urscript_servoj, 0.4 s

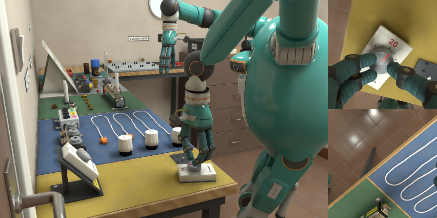R joints 104 28 -69 82 99 -97 -13, 437 43 203, 0 0 -100, 0 100 0, 126, tips 0 -75 146, 12 74 147, -12 74 147. L joints 2 133 -40 120 -58 36 -37, 237 518 57, 1 0 -100, 81 -59 1, 11, tips 0 14 145, 12 -15 146, -12 -14 146. Torso joints 487. Camera 125 1182 399, 27 -91 -30, -96 -28 1
servoj([1.8203, 0.4807, -1.2007, 1.4302, 1.7260, -1.6870, -0.2246]) # right
rq_move(0) # right
set_thumb([0.000, -0.075, 0.146]) # right
set_index([0.012, 0.074, 0.147]) # right
set_middle([-0.012, 0.074, 0.147]) # right
servoj([0.0363, 2.3184, -0.7008, 2.0964, -1.0079, 0.6275, -0.6408]) # left
rq_move(232) # left
set_thumb([0.000, 0.014, 0.145]) # left
set_index([0.012, -0.015, 0.146]) # left
set_middle([-0.012, -0.014, 0.146]) # left
set_torso([0.487])

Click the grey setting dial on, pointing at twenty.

servoj([-0.0380, 2.3054, -0.6123, 2.0875, -1.0677, 0.6650, -0.5615]) # left
rq_move(233) # left
set_thumb([0.000, 0.015, 0.145]) # left
set_index([0.012, -0.014, 0.147]) # left
set_middle([-0.012, -0.014, 0.147]) # left
